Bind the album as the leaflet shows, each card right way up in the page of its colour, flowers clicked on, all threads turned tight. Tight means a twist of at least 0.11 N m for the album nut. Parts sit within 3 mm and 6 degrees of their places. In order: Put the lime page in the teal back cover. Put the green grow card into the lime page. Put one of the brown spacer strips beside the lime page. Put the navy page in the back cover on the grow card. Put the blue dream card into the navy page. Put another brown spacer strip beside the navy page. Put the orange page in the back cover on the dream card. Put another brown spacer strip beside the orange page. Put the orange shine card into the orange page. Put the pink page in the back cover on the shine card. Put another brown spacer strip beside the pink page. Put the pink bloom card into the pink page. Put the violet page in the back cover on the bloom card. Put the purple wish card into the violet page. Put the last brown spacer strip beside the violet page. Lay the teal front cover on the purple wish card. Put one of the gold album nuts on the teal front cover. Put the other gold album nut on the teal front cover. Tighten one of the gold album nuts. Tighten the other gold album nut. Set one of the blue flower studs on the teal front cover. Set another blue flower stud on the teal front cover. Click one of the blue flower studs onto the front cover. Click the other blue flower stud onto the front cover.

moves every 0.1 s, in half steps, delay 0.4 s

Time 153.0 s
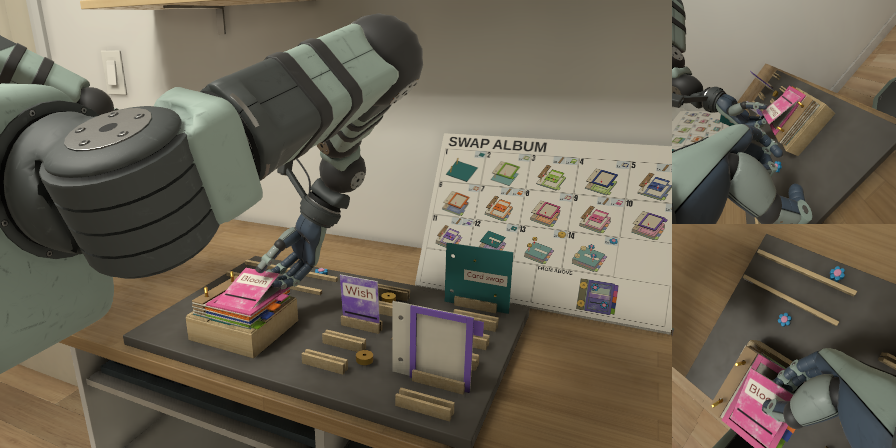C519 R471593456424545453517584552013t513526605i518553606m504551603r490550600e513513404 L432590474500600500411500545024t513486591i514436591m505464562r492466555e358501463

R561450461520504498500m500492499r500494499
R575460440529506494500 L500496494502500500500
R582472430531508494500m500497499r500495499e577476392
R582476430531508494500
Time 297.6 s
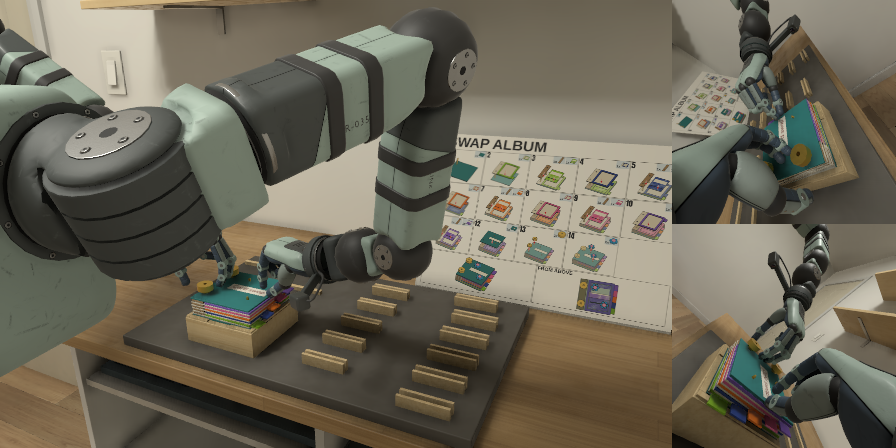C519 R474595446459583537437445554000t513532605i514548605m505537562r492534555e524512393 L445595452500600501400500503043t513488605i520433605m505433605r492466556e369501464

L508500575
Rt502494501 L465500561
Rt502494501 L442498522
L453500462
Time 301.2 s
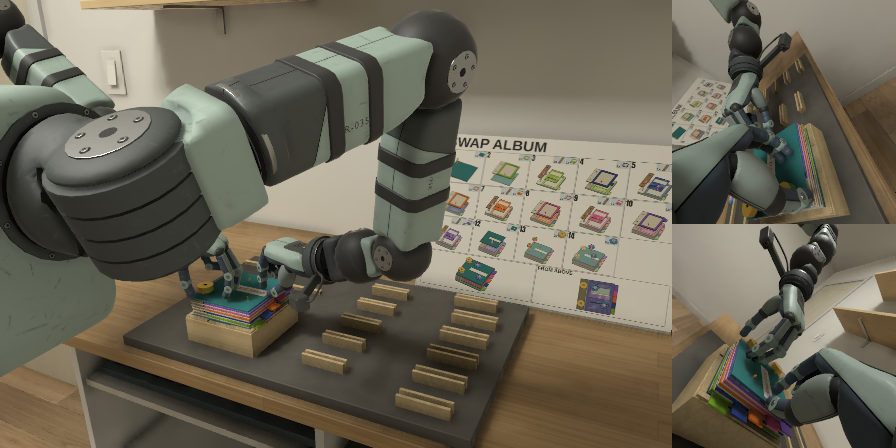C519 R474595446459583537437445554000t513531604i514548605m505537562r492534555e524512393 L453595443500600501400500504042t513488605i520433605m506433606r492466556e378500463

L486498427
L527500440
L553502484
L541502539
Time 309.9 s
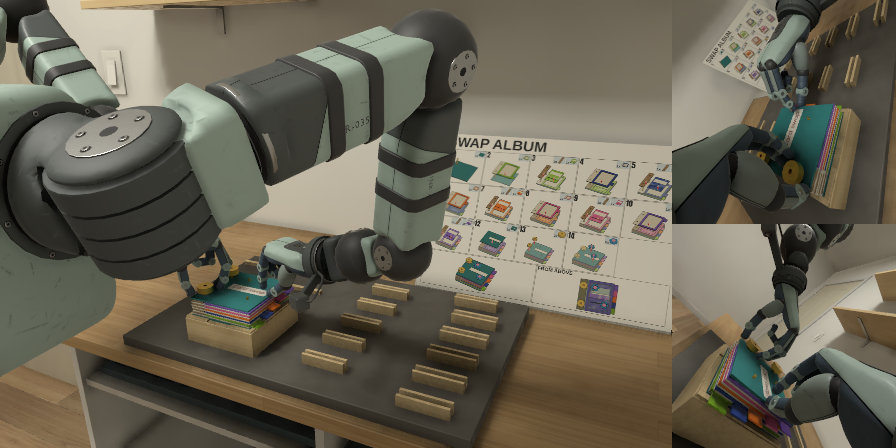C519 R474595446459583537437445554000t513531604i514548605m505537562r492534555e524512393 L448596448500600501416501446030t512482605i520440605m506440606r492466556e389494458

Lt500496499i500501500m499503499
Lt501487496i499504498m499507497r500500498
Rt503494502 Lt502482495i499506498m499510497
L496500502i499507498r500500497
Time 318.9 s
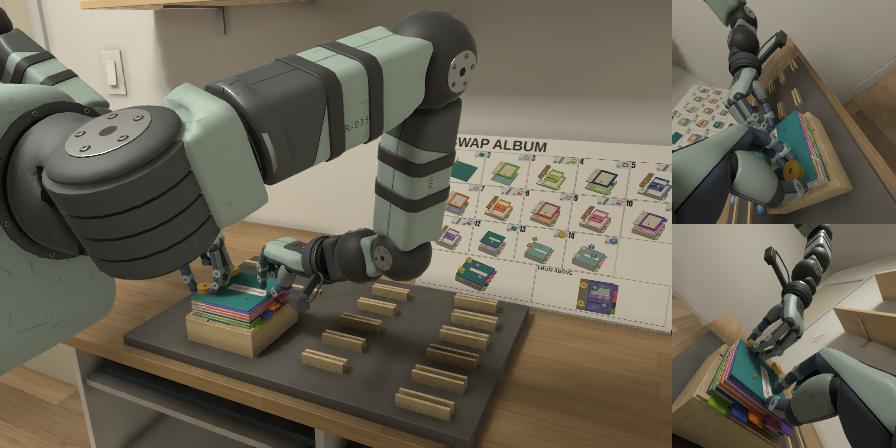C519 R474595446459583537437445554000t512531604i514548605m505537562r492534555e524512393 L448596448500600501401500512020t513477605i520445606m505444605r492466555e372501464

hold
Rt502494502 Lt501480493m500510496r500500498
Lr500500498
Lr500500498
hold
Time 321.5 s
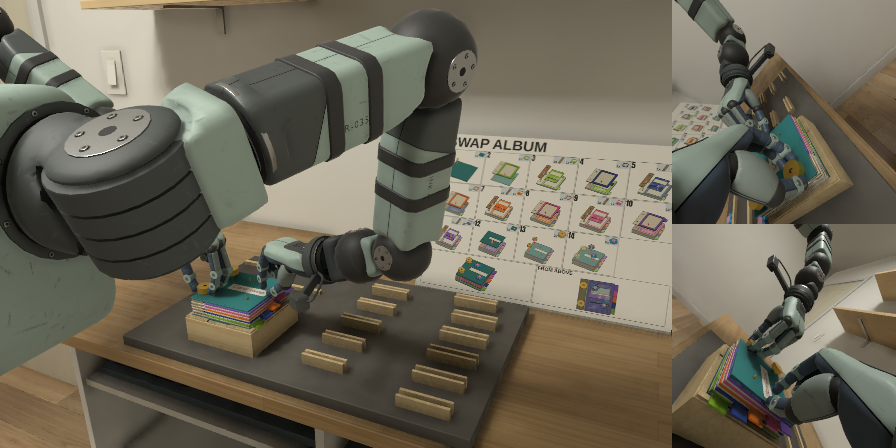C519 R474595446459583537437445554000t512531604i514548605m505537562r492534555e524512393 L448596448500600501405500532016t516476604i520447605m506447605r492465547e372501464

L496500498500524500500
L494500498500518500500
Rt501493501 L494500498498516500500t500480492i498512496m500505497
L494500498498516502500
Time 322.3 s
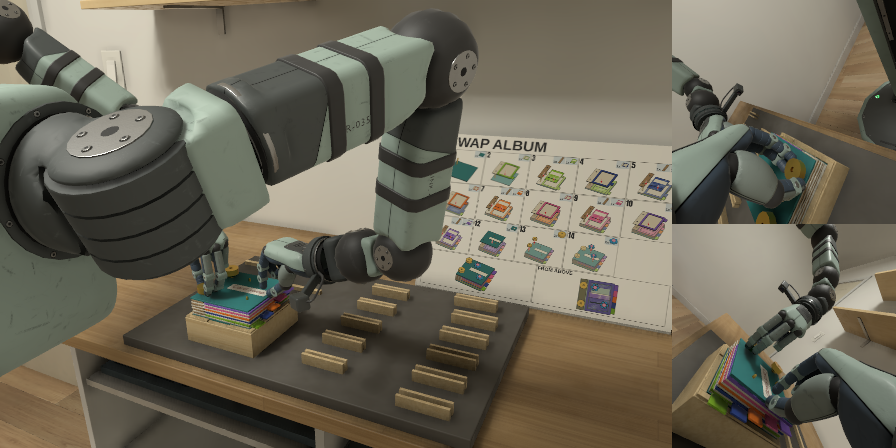C519 R474595446459583537437445554000t513532604i514548605m505537562r492534555e524512393 L449596448501600501431500572016t512475604i520445605m505448604r492464547e379501464

L494500498500524500500
L492500497500518500500
L492500497500516502500
L492500497500516502500
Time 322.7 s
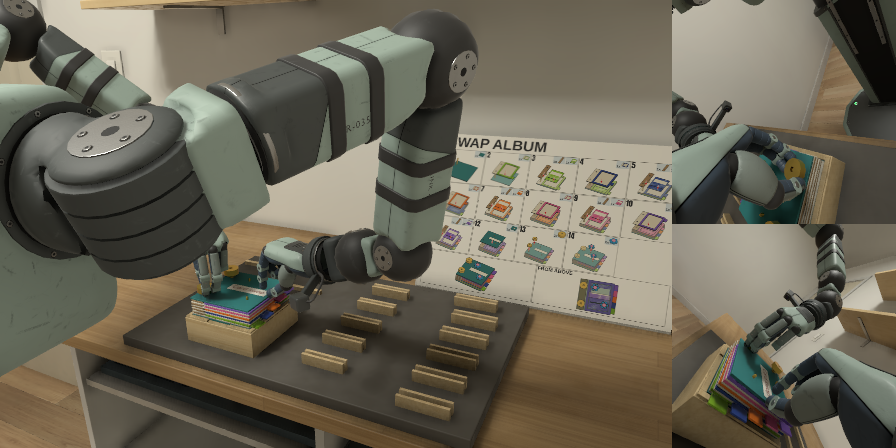C519 R474595446459583537437445554000t513532604i514548605m505537562r492534555e524512393 L449596448501600502450499587016t512475604i520445605m505448604r492464547e385501463

L492500497500516500500
L492500497500516500500
L492500497500518502500
L492500497500518502500
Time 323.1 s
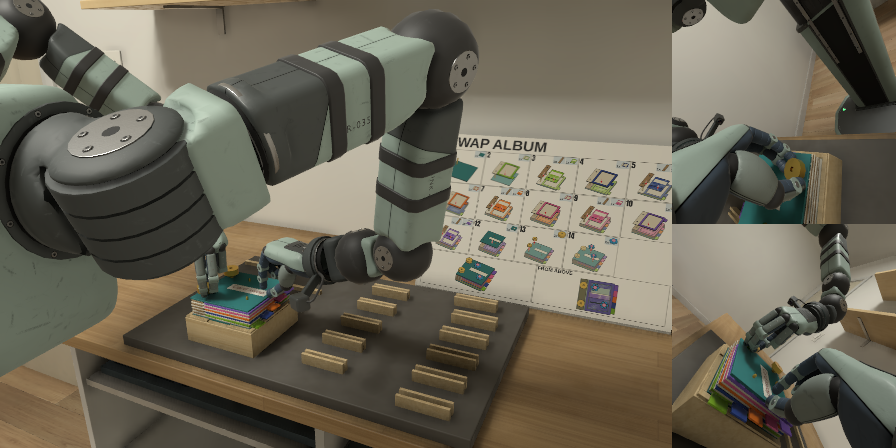C519 R474595446459583537437445554000t513532604i514548605m505537562r492534555e524512393 L449596448501600501462499593016t512475604i519445605m505448604r492464547e389500462

L492500497500516500500
R496498500t500493502 L496500500500496500500
Lt498480493i499514496m500504499
hold
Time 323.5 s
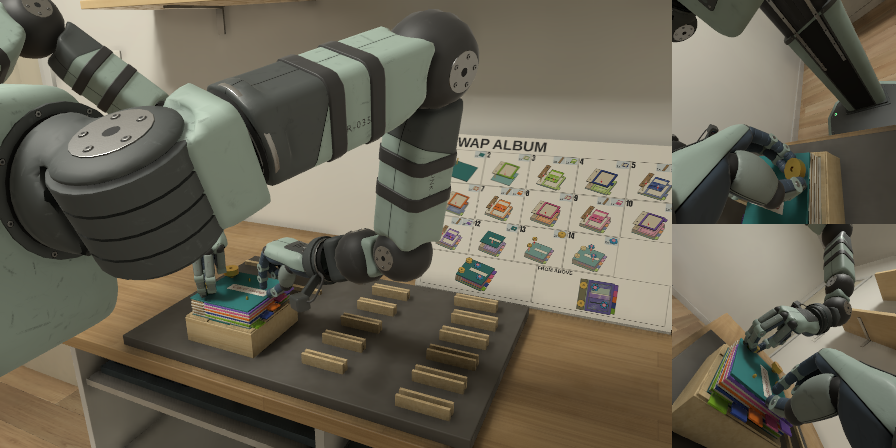C519 R474595446459583537437445554000t513532604i514548605m505537562r492534555e524512393 L449596448501600502474499597016t513475604i519445605m505448604r492464547e392500460

Rt500499501
Rt501501500 L496500500m500506497
Rt501502500 Lt500488496i499509497m500504498
Rt501503500 Lt500497500i500502500m500501500
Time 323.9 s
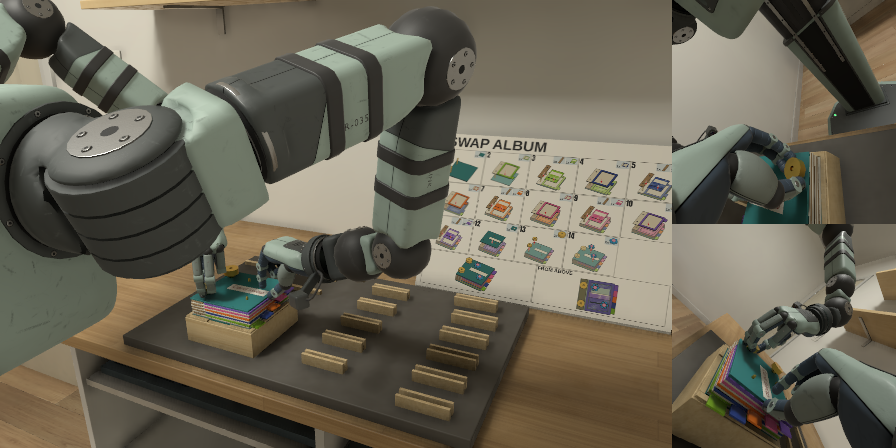C519 R473595446459584537436445554004t512526606i514548605m505537562r492534555e524511393 L449596448501600501474499597016t512474604i520444606m505448604r492464547e393500460

R496500500t501504499 Lt500501500i500499500m500499500
Rt501504499 Lm500499500
Rt501505499 Li500499500m500499500
Lt500501500i500499500m500499500
Rt501505499 Lt500503500i500496500m500496500
Rt501505498 Lt500507500i499493499m500492500r500501503
Rt501506498 Li499496499m500492500r500501504
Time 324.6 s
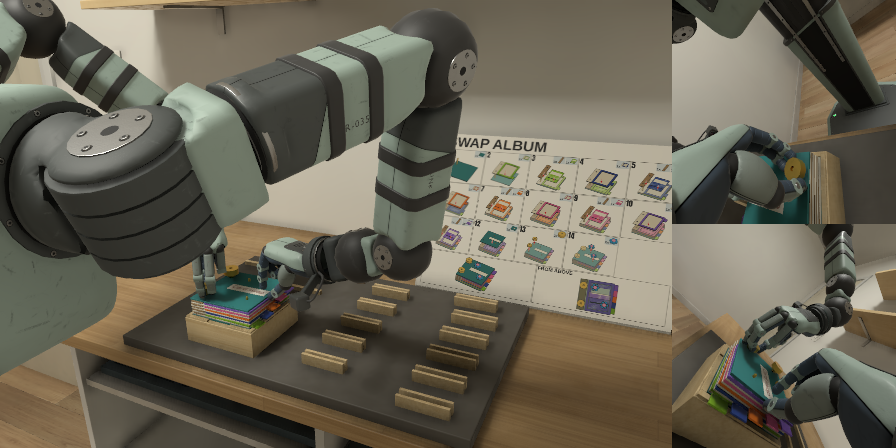C519 R474595446459583537437445554002t513528606i514548605m505537562r492534555e524512393 L449596448501600501474499597020t512476604i521443606m505446605r492464547e393500460

Lm500496500r500501504
Rt501506498 Lr500501504
Lr500501504
Lr500501504
Rt501505499
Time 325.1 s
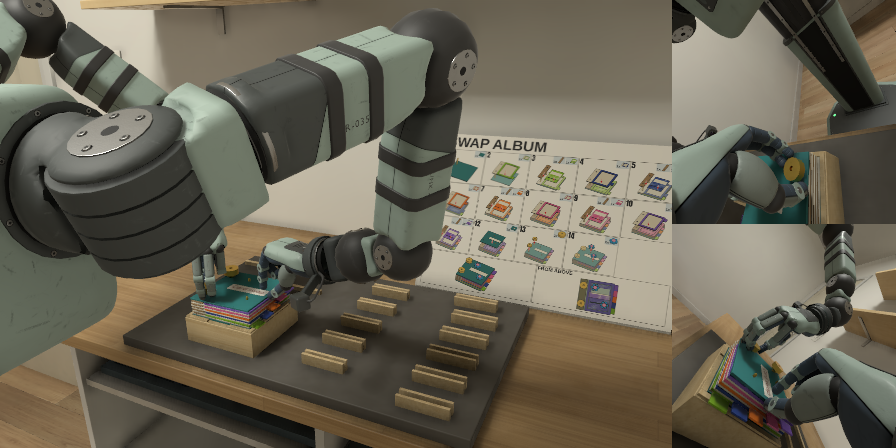C519 R474595446459584537437445554001t513529605i514548605m505537562r492534555e524512393 L449596448501600502474499597031t512482604i520437605m505439605r492465549e393500460

hold
hold
hold
hold
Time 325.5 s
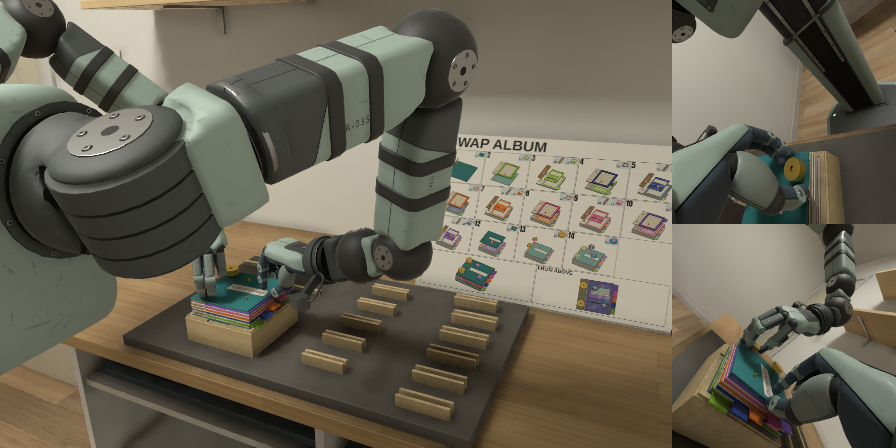C519 R474595446459584537437445554000t512531604i514548605m505537562r492534555e524512393 L449596448501600502474499597033t512483604i520437605m505438605r492466554e393500460

hold
hold
L498498498
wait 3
R496490502 L496482502500494500500t501502500i500499500m500498500
R494484502 L498468504500488500500t501505500i500496500m500495500
R488486503 L501474508500478498500
R484492505t500499500 L503490510500470498500
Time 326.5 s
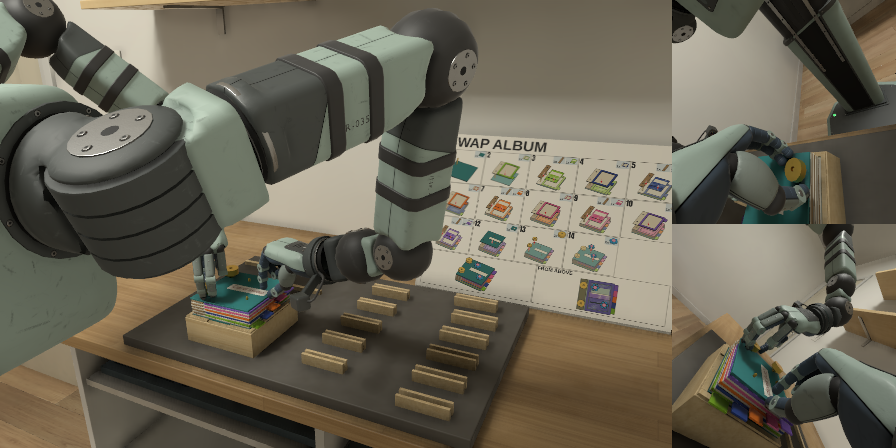C519 R474595446459584537437445554000t512531605i514548605m505537562r492534555e524512393 L449596448501600502474499597033t512483604i520437605m505438605r492466556e393500460

R488502505t500497501 L505496512500466500500
R494510502t500496501 L505496514498464500500
R498510498 L505496514498464500500
R500508498 L505498512500466500500
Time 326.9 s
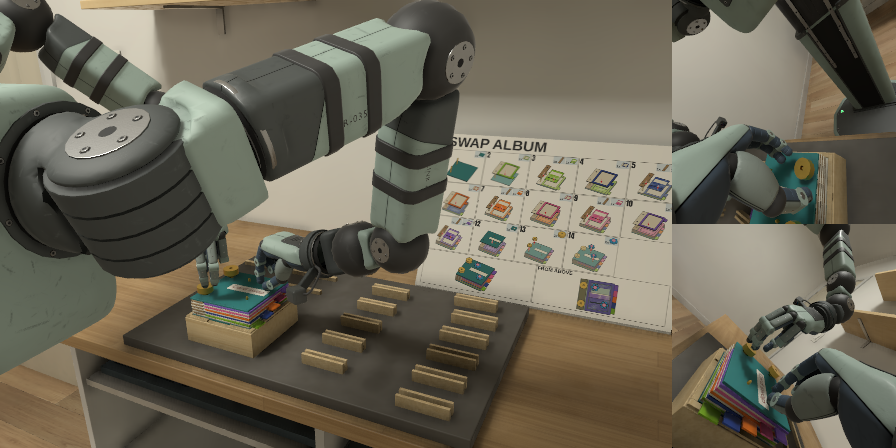C519 R472593446459583537437445554000t513535604i514548605m505537562r492534555e524510393 L450591450501600502462499592041t513487604i520434605m505433605r492466556e389497460

R500510498t499498500 L505496510500466500500
R500510498 L505496512500466500500
Rt499495501 L503496512500466500500
L505498514500466500500e477508506
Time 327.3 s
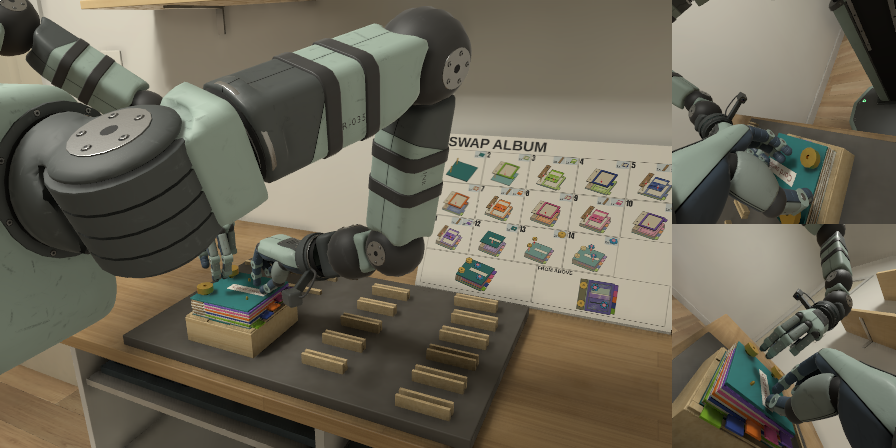C519 R471595447459583537437445554000t513533604i514548605m505537562r492534555e523511394 L451590453501600501439499579042t513488604i520434605m505433605r492466556e383498462

Rt499492502 L505496514500466500500
Rt498491503 L503496512500466500500
R498506498t498491503 L505496512500464498500
Rt498490503 L505496512500466498500
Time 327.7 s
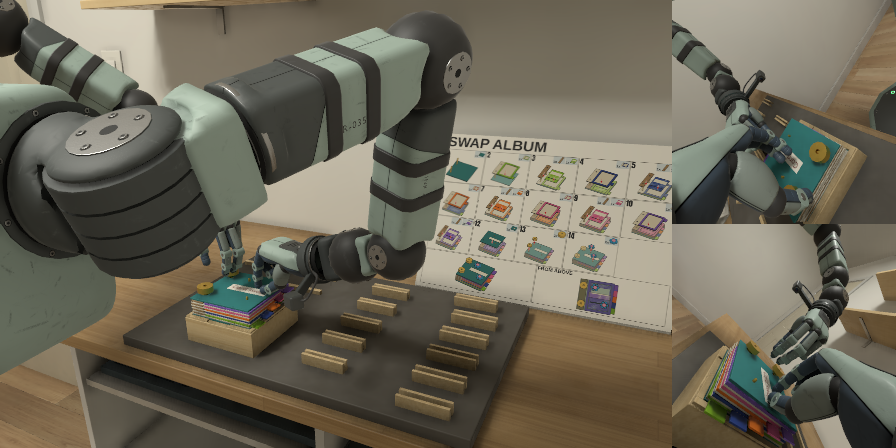C519 R472595447459583537437445554000t513536603i514548605m505537562r492534555e524512394 L452590456500600501420499560042t513488604i520434605m505433605r492466556e379499463

Rt498489503 L505496512500466500500
L505498512500466500500
Rt498488503 L505500510500468500500
Rt498487503 L504502506500470500500
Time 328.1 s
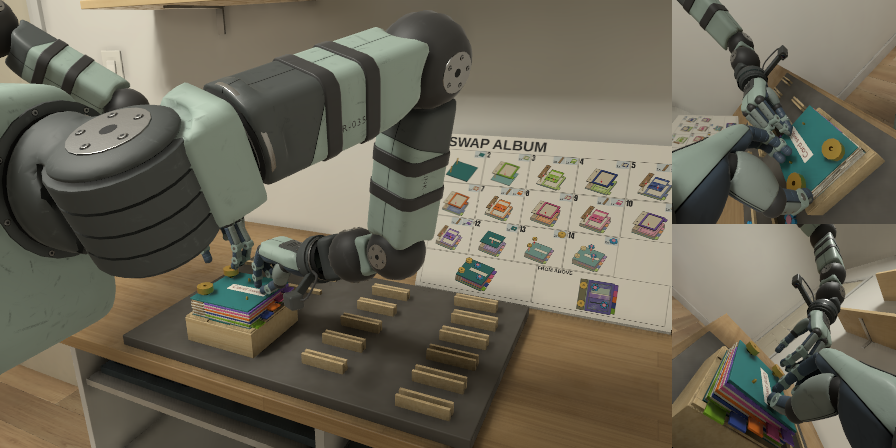C519 R471595447459583537437444554000t513535603i514548605m505537562r492534555e524512394 L454589459500600501407500537042t513488604i520434605m505433605r492466556e375500463

L502504504500472500500
Rt498486503 L500508502500476500500
Rt498485503 L498508500500480500500
L498506498500482500500
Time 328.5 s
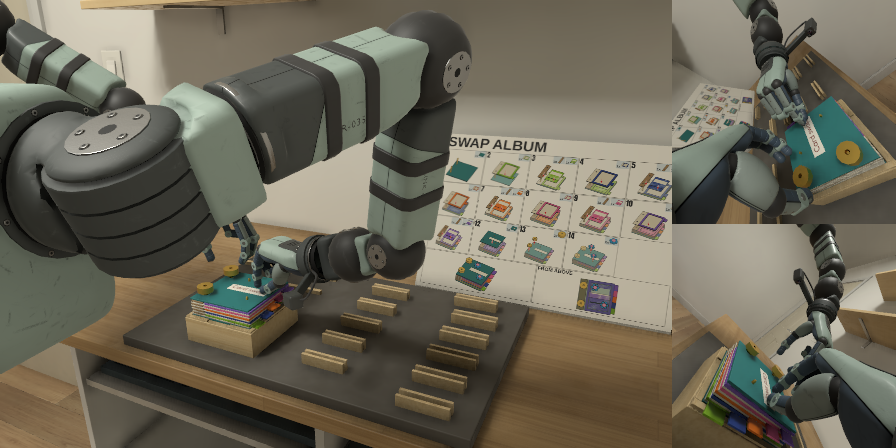C519 R471595447459583537437444554000t513534604i514548605m505537562r492534555e524512394 L455589461500600501401500512042t513488604i520434605m505433605r492466556e374499463

Rt498485502 L498504498
Rt498484502
L500500500
Rt498484503
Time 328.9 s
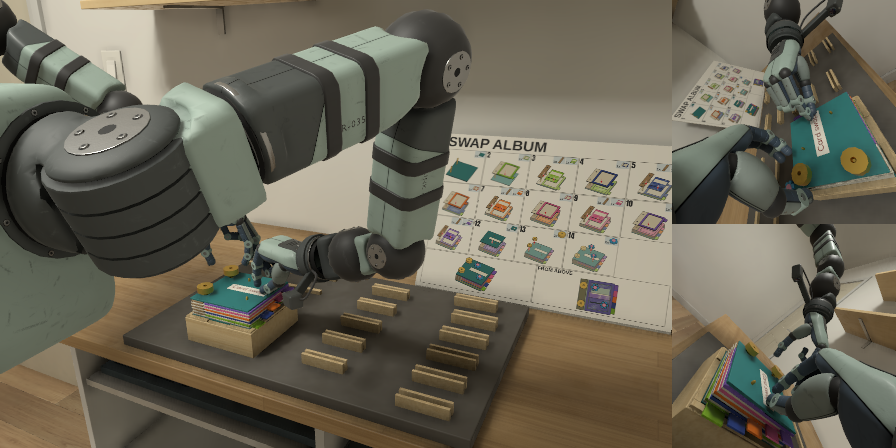C519 R471595447458583537437444554000t513534604i514548605m505537562r492534555e524512394 L455591462500600501400500494042t513488604i520434605m505433605r492466556e375499463

Rt498483503
hold
L502500498
Rt498483503
Rt497482503
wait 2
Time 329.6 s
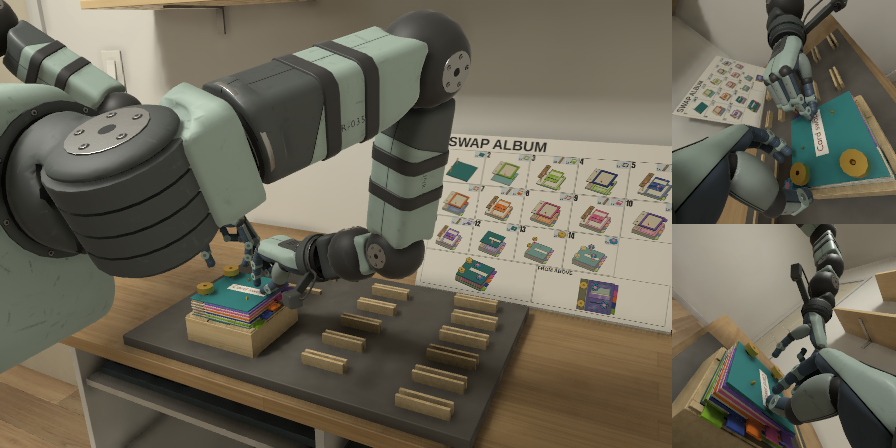C519 R471595447458583537437444554000t513532604i514548605m505537562r492534555e524512394 L455591462500600501400500492042t513488604i520434605m505433605r492466556e375499463

hold
Rt498482502
hold
L500500500
Rt497482503 L500512500500498500500
L500524502500498498500
L491518513
L480506521
L481500484e484504501
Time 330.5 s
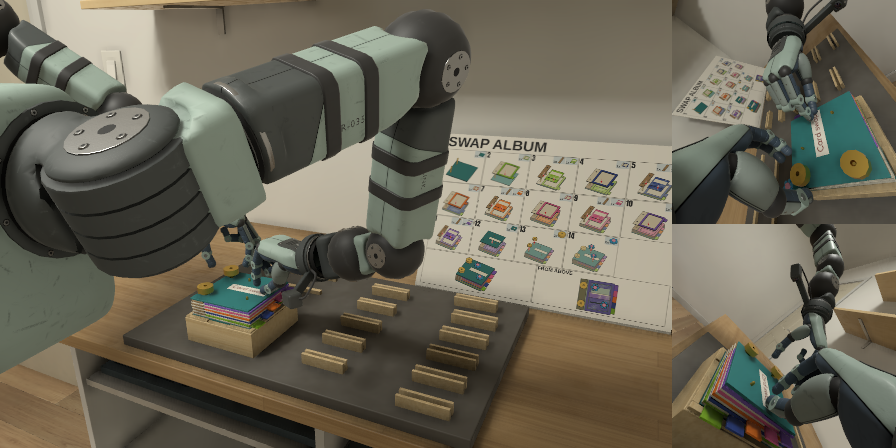C519 R471595447458583537437444554000t513532604i514548605m505537562r492534555e524512394 L455591462500600501400500492042t513488604i520434605m505433605r492466556e375499463

L492498443e502498498
L526498452e534498499
L553500488m500503500
Rt498483502 L541502539
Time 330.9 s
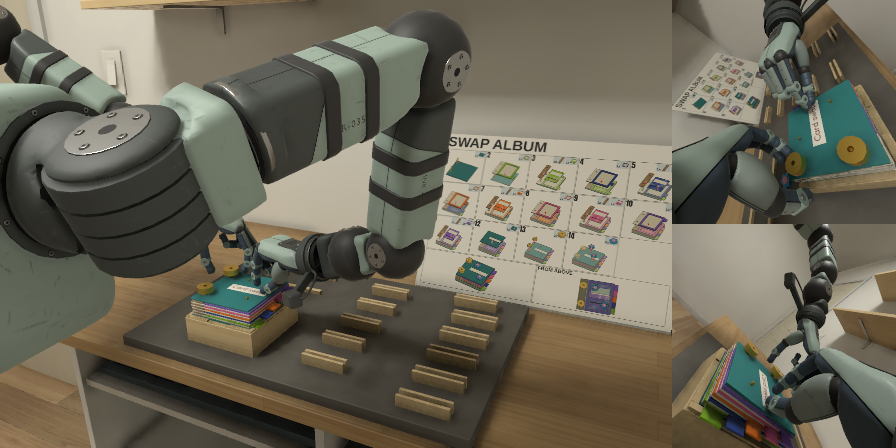C519 R471595447458583537437444554000t513532604i514548605m505537562r492534555e524512394 L454595464501600501400501491042t513488604i520434605m505433605r492466556e374502464

L506500575
L465500557
L441498515t496495500
L457498459
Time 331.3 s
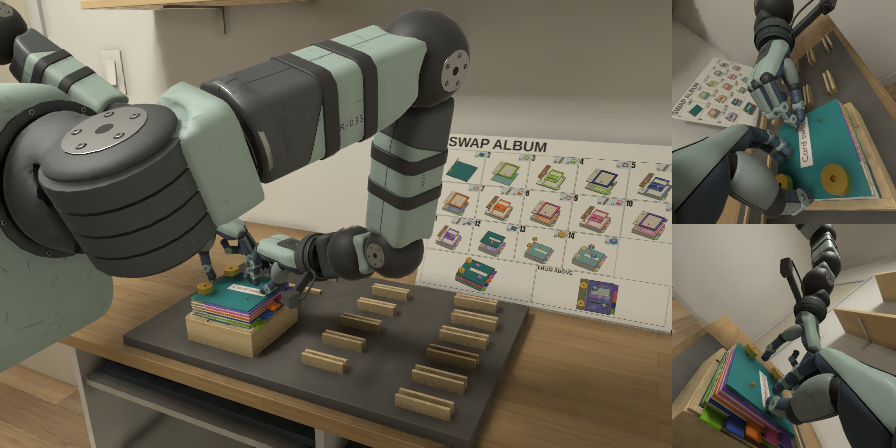C519 R471594447458583538437444554000t512532604i514548605m505537562r492534555e524512394 L458595457501600501400501491043t513488604i520433605m505433605r492466556e379502464

L494498423
L533502438
L558500482e556508498
L543500539e526514504
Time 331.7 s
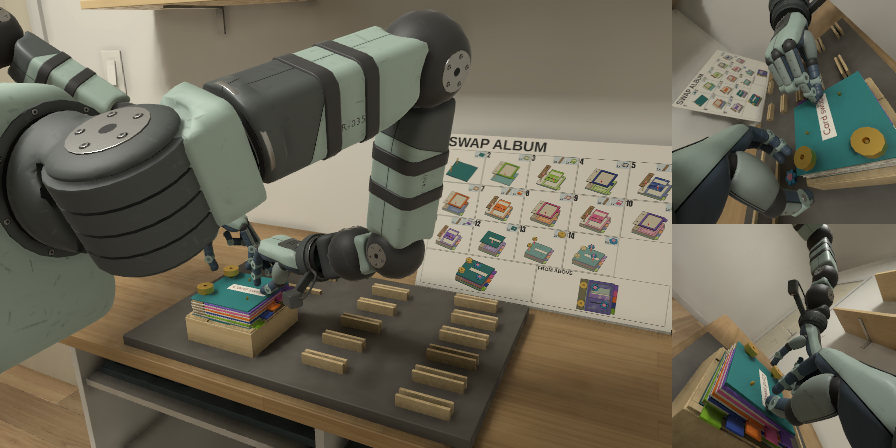C519 R471595447458583537437444554000t513532604i514548605m505537562r492534555e524512394 L453595467501600501400501491043t513489604i520433605m505434605r492466556e373503465

L506500573e493516508
Rt498483503 L465500557
L441500515
Rt498484503 L457498459
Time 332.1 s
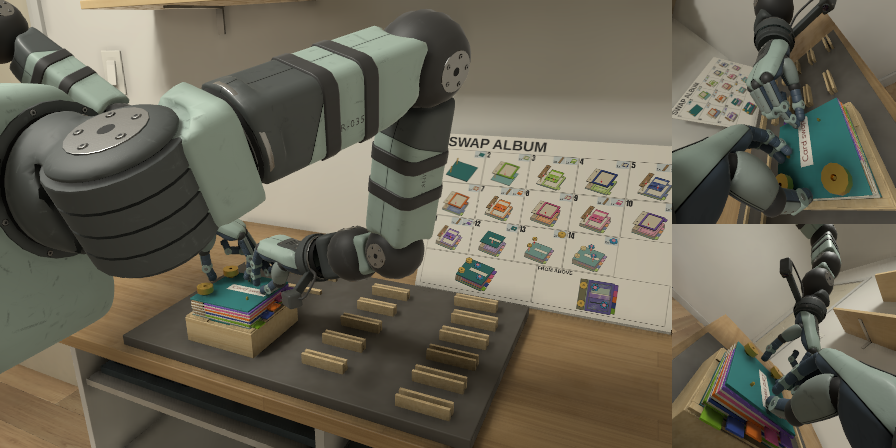C519 R471595447458583538437444554000t513531604i514548605m505537562r492534555e524512394 L458595457501600501400501491042t512488604i520433605m505433605r492466556e380502464

L494498423
L533500438
L558500480
L543500537
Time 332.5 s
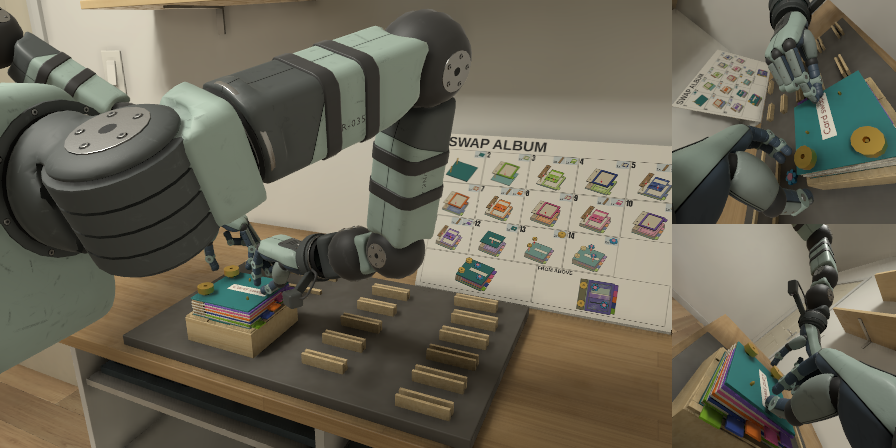C519 R471595447458583537437444554000t513531604i514548605m505537562r492534556e524512394 L453595467501600501400501491042t513488604i520433605m505433605r492466556e373503465

Rt498484503 L506502575
L463500557e459510507
L441498515t496495500e442504503
L457500461e466496499
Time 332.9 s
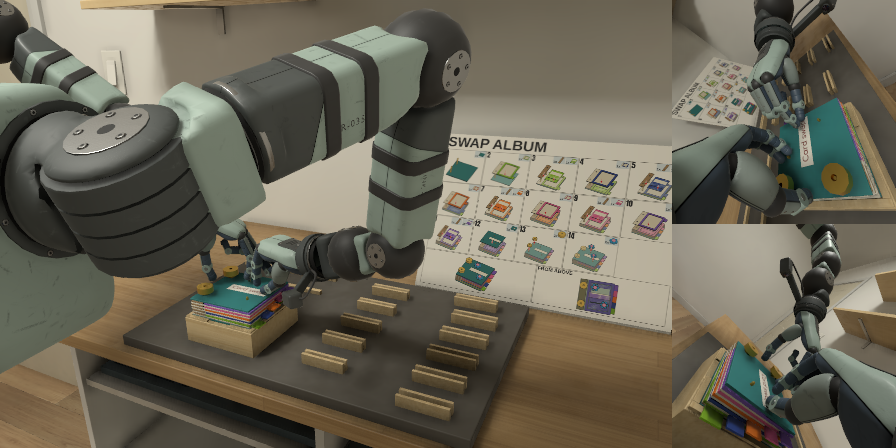C519 R471595447458583538437444554000t513532604i514548605m505537562r492534555e524512394 L458595457501600501400501491042t512488604i520433605m505433605r492466556e380501464

L494498425e508490497
Rt498484502 L533500438e546496496
L558502480t500501500e560504497
L541500537e532512502
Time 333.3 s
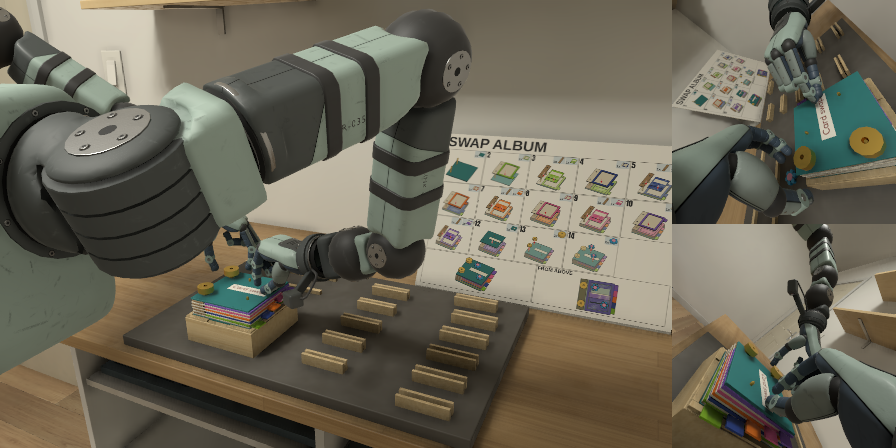C519 R471595447458583537437444554000t513532604i514548605m505537562r492534555e524512394 L453595467501600501400501491042t513488604i520433605m505433605r492466556e373503465

L506500575
L463500557
L441498515t497495500
L457498459
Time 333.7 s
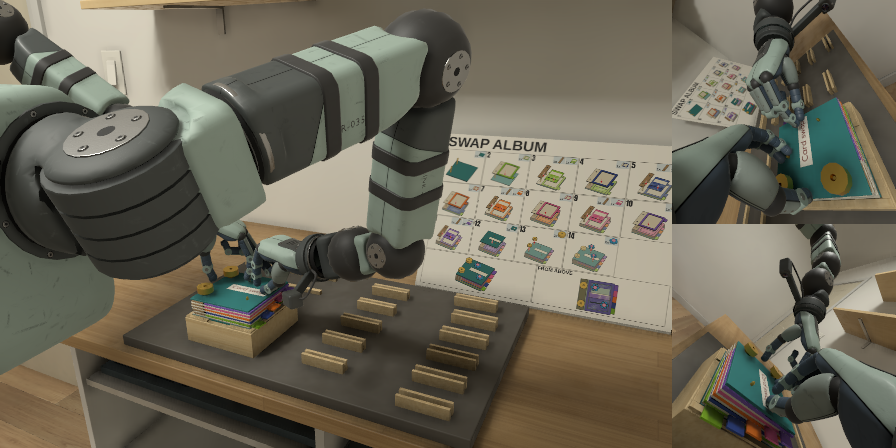C519 R471595447458583538437444554000t513532604i514548605m505537562r492534555e524512394 L458595457501600501400501491042t512487604i520433605m505433605r492466556e380502464

Rt498483502 L494498423t500499500
L533502438
L558502482
Rt498484503 L543500539
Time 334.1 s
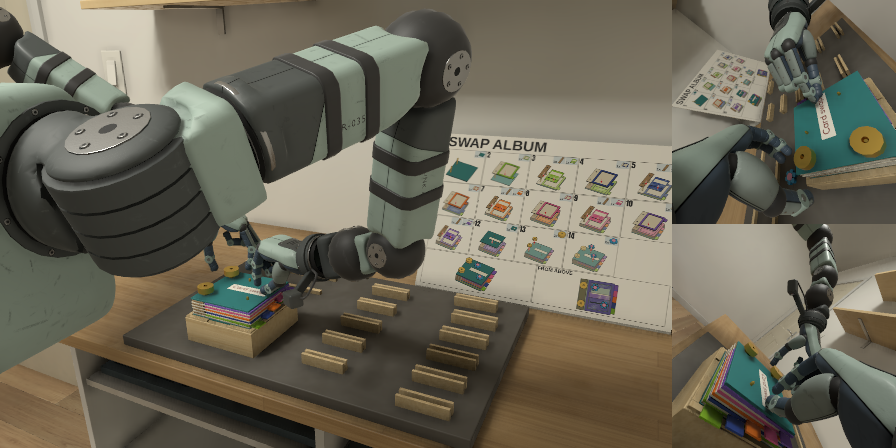C519 R471595447458583537437444554000t513532604i514548605m505537562r492534555e524512394 L453595467501600501400501491043t512489605i520433605m505433605r492466556e373503465

L506500573e491518507
L463498557e457514509
L441498515
L457500459
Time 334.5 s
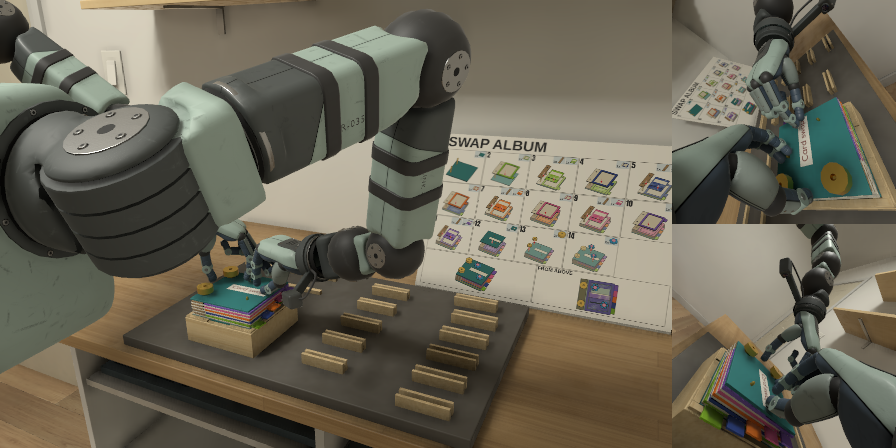C519 R471595447458583538437444554000t513532604i514548605m505537562r492534555e524512394 L458595457501600501400501491042t513488605i520433605m505433605r492466556e380501464

L494498423
L533500438
L558502480
L543502539
